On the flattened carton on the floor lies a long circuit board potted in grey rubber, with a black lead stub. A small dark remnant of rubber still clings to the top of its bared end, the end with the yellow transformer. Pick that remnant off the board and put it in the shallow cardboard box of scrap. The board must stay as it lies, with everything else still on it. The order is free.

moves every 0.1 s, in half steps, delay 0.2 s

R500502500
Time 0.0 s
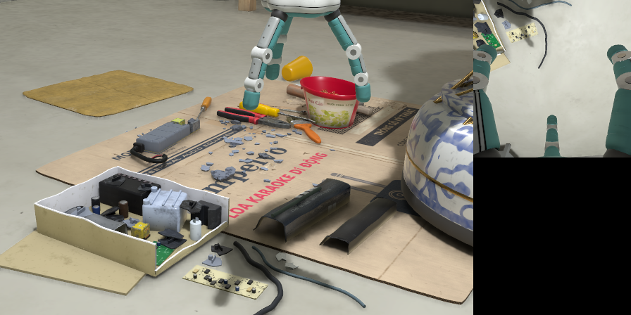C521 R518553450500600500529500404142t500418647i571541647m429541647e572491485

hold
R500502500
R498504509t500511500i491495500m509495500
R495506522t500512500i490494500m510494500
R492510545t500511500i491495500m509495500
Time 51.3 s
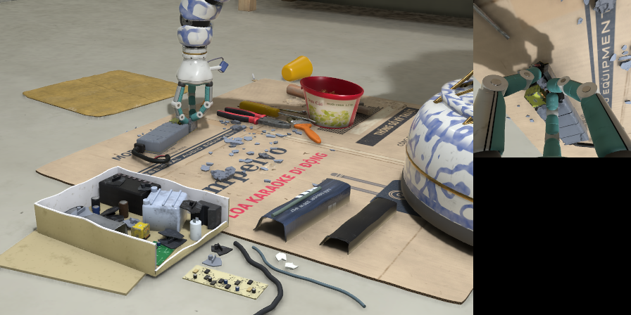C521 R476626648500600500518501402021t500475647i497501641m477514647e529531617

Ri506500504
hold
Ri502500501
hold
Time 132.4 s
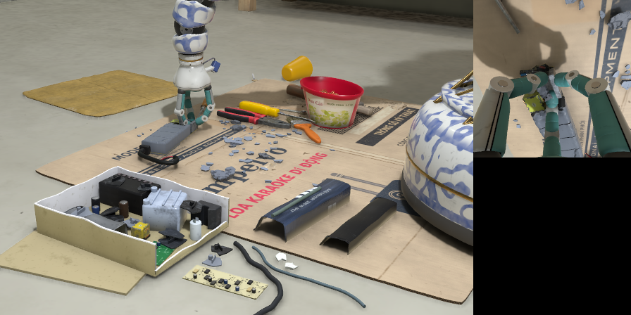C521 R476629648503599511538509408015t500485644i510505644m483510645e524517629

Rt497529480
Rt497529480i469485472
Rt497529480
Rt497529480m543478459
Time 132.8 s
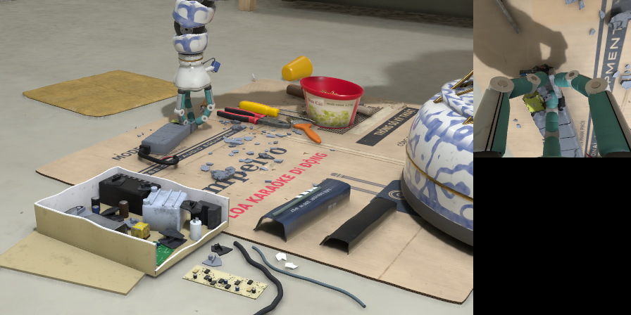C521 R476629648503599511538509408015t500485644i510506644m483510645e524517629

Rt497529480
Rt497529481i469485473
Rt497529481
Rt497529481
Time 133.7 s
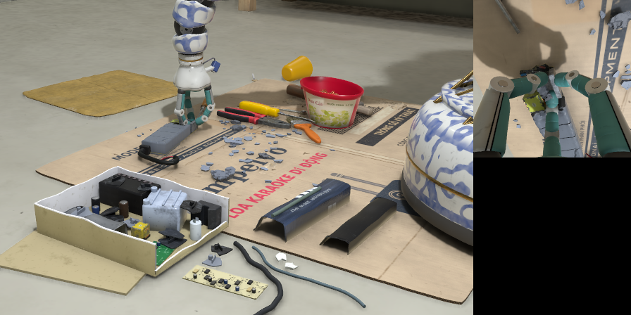C521 R476629648503599511538509408015t500485644i510506644m483510645e524517629

Rt497528481
Rt497528481
Rt497528481
Rt497528481
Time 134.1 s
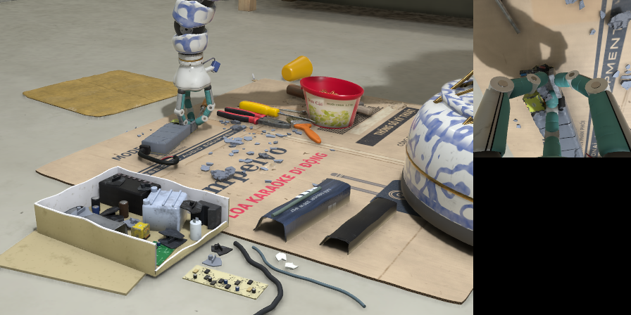C521 R476629648503599511538509408015t500485644i510506644m483510645e524517629

Rt497528482
Rt497528482
Rt497528482
Rt497528482
Rt497528482i469487474
Rt497528482
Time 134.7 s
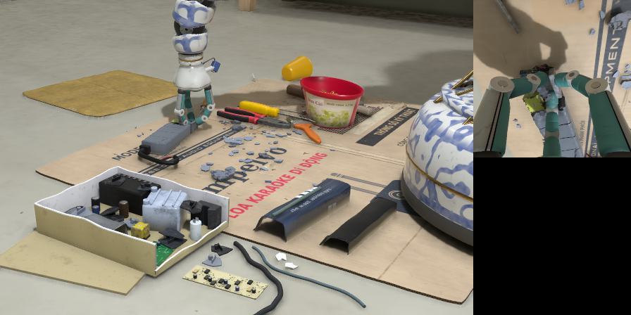C521 R476629648503599511538509408015t500485644i510506644m483510645e524517629

Rt497528482
Rt497528482
Rt497528482
Rt497528482
Rt497527482
Rt497527482m543477458
Rt497527482
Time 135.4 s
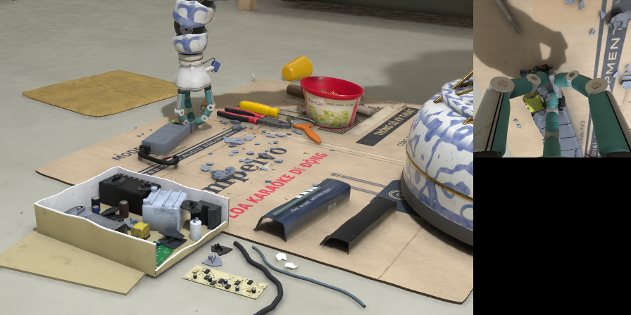C521 R476629648503599511538509408015t500485644i510506644m483510645e524517629

Rt497527482
Rt497527482
Rt497527482
Rt497527482i468488473
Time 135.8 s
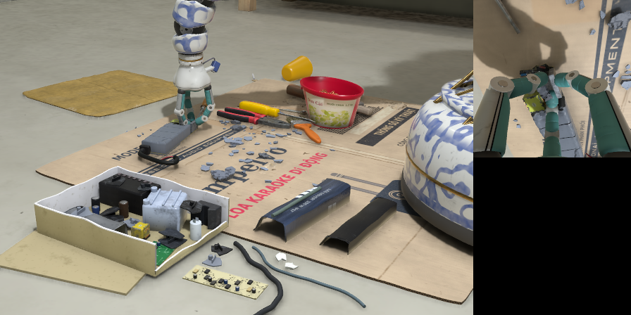C521 R476629648503599511539509408015t500485644i510506644m483510645e524517629

Rt497527482
Rt497527482
Rt497527482i469487474
Rt497527482
Rt497527483
Rt497527483
Rt497527483
Rt497527483i469488474
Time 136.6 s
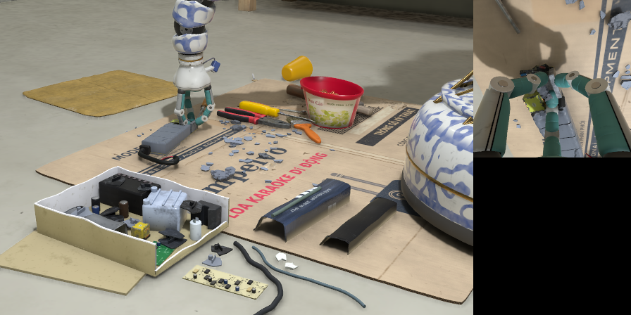C521 R476629648503599511539509408015t500485644i509506644m483510645e524517629

Rt497527483
Rt497527483
Rt497527483
Rt497527483
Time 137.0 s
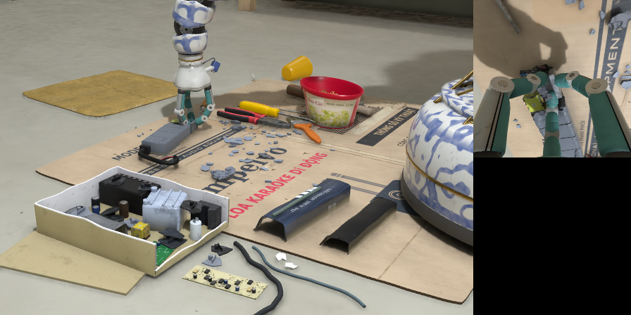C521 R476629648503599511539509408015t500485644i509507644m483510645e523517629

Rt497527483
Rt497527483
Rt497527483
Rt497527483
Rt497527483
Rt497527483
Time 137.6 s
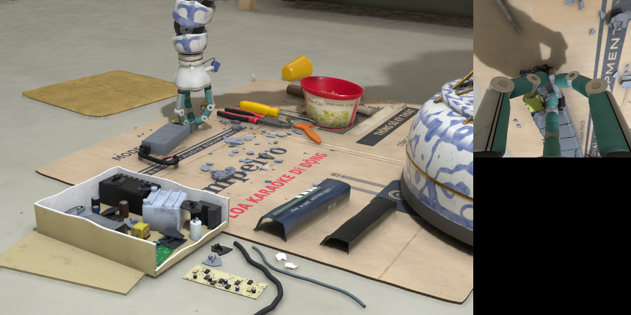C521 R476629648503599511539509408015t500485645i509507644m483510645e523517629

Rt498517490i480491486m531484478
R502506500t500503499i496499498m506497498
R500506500t500499500i500501500m500500501
R500504500i499500500m501500500
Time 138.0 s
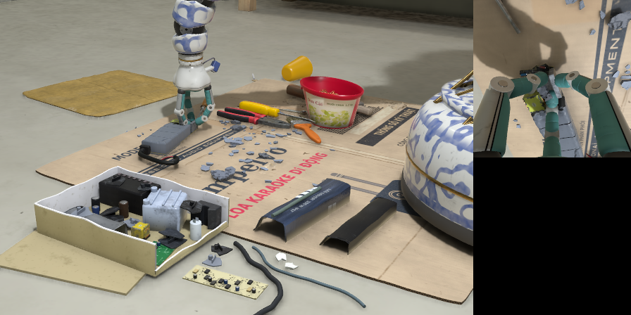C521 R476629648503599511539509408015t500485645i510506644m483510645e523517629

hold
Rt500501500
hold
Ri498499499
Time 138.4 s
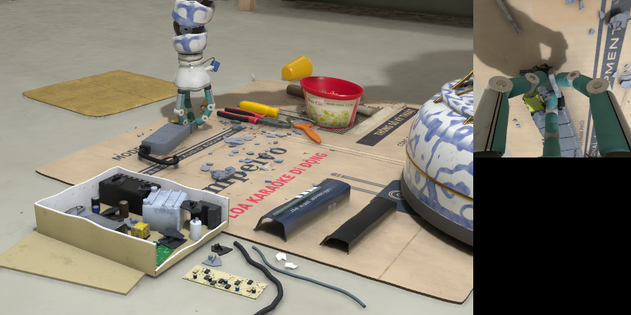C521 R476628648504599511539509408018t500484645i511507645m481510646e523517628

Rm503500499
Ri497499498
Rt500502500m504499499
hold
Ri497498498m505499499
hold
Ri496498498
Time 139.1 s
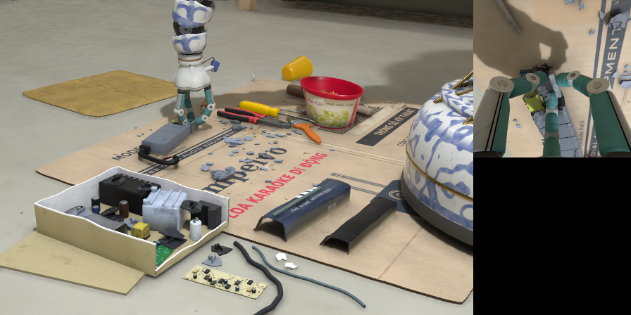C521 R476628648504599511539509408018t500485645i511508644m481510646e523517628

Rt500502499m506499498
hold
hold
Ri495497498m507498498
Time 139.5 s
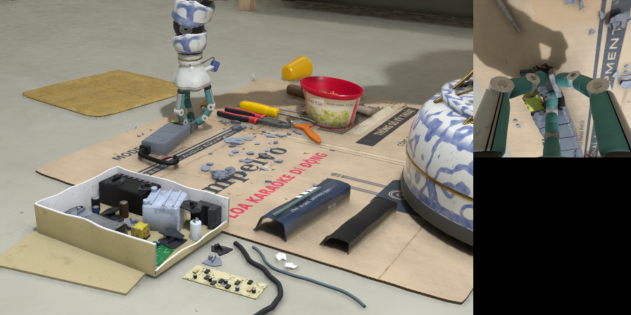C521 R476628648504599511539509408017t500485645i511507644m481510646e523517628

hold
hold
hold
Ri495497497m508498498
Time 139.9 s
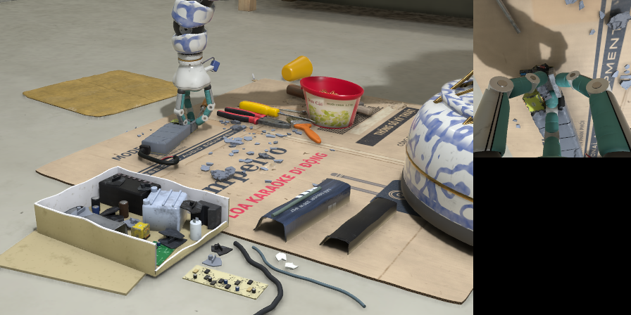C521 R476628648504599511539509408017t500484645i510507645m481510646e523517628

hold
Rt500503499m508498497
Ri494497497
Rm509498497
hold
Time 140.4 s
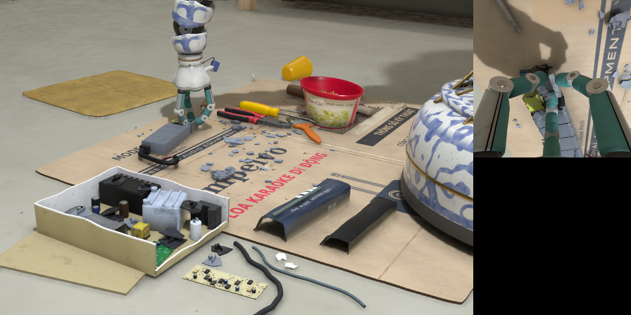C521 R476628648504599511539509408017t500484645i510507644m481510646e523517628

Rm509498497
Ri494497496
Rm509498496
Rt500504498m510498496
hold
Ri493496496
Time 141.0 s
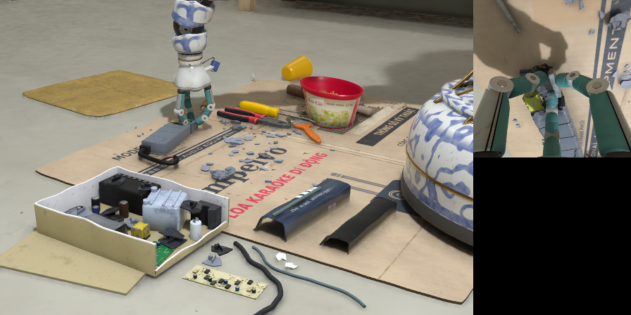C521 R476628648504599511539509408017t500484645i510507644m482510646e523517628

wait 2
Rm511497496
hold
Rt500505498
hold
Ri492496496
hold
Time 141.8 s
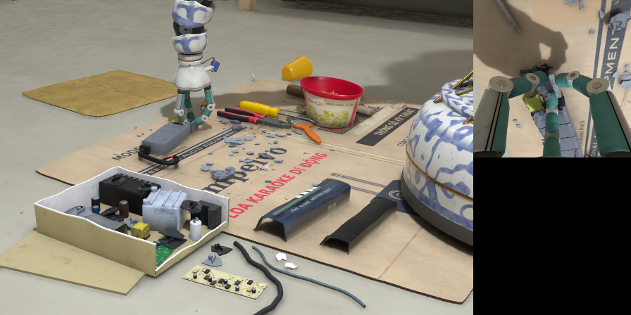C521 R476628648504599511539509408017t500484644i510507644m482510646e523517628

Rt500506498m512497495
hold
hold
Ri492495496
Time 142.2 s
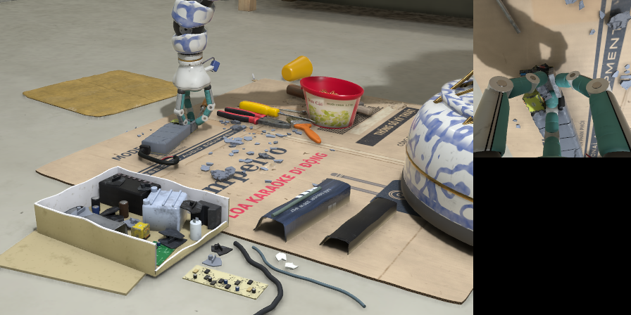C521 R476628648504599511539509408017t500484644i510507644m482510646e523517628

R500504500t500506497
Rm513496495
hold
hold
Rt500507497i491495495
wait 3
Rm514496494
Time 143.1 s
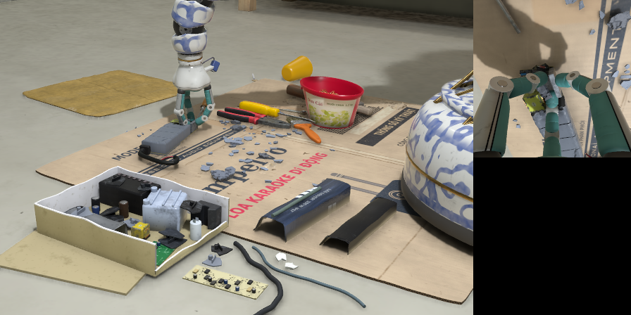C521 R476628648504599511539509408016t500485645i510507644m482510646e523517628

R500504500500500500500i491494494
Rt500508496
hold
hold
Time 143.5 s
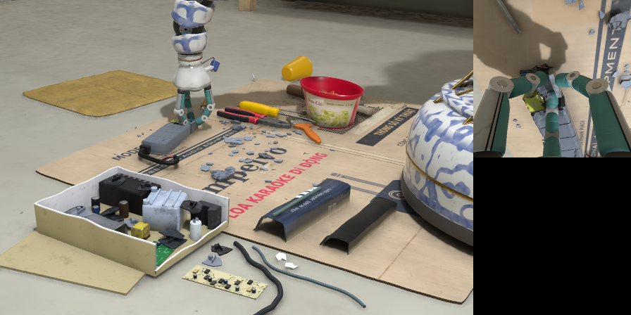C521 R476628648504599512539509408016t500485645i510507644m482510646e523517628

Rt500506496i493496494m512497494
Rt500503497i495497495m510498495
Rt500502497i496497495
Rm509499495
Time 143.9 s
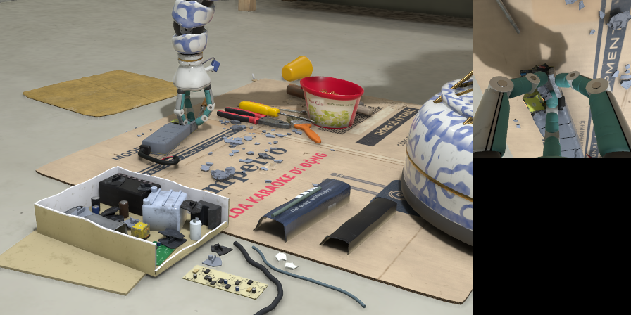C521 R476628648504599512539509408016t500485644i510507644m482510645e523517628

Rt500502498i497498497m508499496
R500502502498498500500t500502498
R498502502496498501500t500501499i498498498m507500497
R498502502492498502500
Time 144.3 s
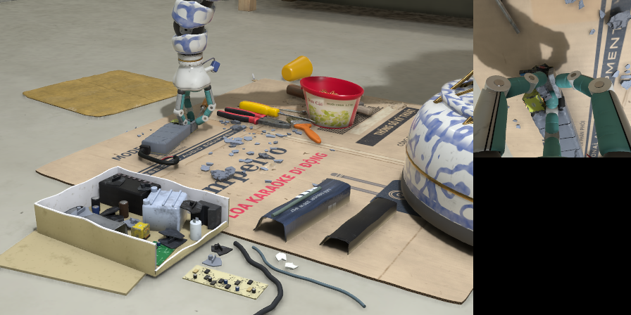C521 R476629648504599511539509408017t500484643i511507642m482510644e523517628

R500502502492498502500i499499499m506500497
R500502502492500502500t500500501i499499500m506501498
hold
Ri500499501m505501499
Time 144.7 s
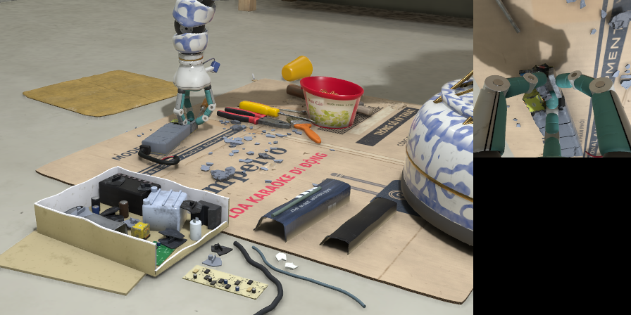C521 R476629648503600508539507408018t500483642i511508642m482511644e524517630

Rt500499501
Rm504501499
Rt500498501i500499500m503501499
hold
